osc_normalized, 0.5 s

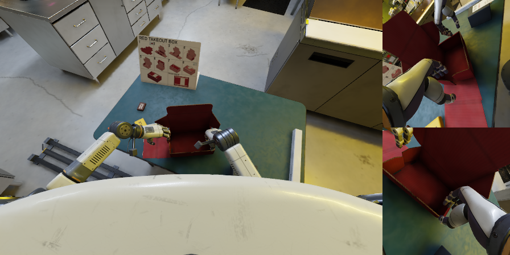R 383 -98 864, -19 -5 -98, 95 24 -20, 31, tips 15 24 125, 21 70 125, 4 70 125, -13 70 122, -27 73 109. L 409 159 862, 4 -9 -100, -36 93 -10, 63, tips 15 -8 124, 21 -85 125, 4 -86 125, -13 -86 121, -28 -88 109. Base. Head 0 62. Camera 114 -1 1562, 47 0 -88, 0 -100 0

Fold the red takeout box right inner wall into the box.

[-0.097, 0.175, -0.177, 0.000, 0.000, -0.061, 0.59, -0.001, 0.038, 0.000, 0.000, -0.031, 0.000, 0.000, -0.031, 0.000, 0.000, -0.029, 0.000, 0.000, -0.030, 0.000, -0.018, 0.005, 0.017, 0.021, -0.030, 0.142, -0.99, -0.002, 0.110, 0.001, 0.000, -0.101, 0.000, 0.000, -0.114, 0.000, 0.000, -0.114, 0.000, -0.002, -0.094, -0.038, 0.000, 0.000, 0.000, 0.000, 0.000]
